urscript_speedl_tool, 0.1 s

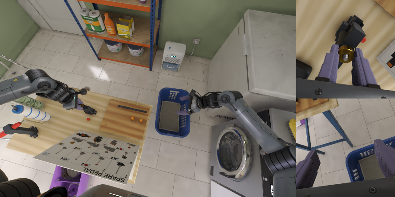R 210 751 242, -64 76 12, 30 11 95, 94. L -410 700 227, 0 100 0, 17 0 -98, 26. Base. Camera 845, 0 93 36, 100 0 0

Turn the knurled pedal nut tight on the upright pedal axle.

speedl(in_tool([0.000, 0.000, 0.000, 0.00, 0.00, 0.00]), a=5) # right
rq_move(0) # right
speedl(in_tool([0.000, 0.000, 0.000, 0.00, -0.01, 1.96]), a=5) # left
rq_move(144) # left
set_base([0.000, 0.000, 0.00])
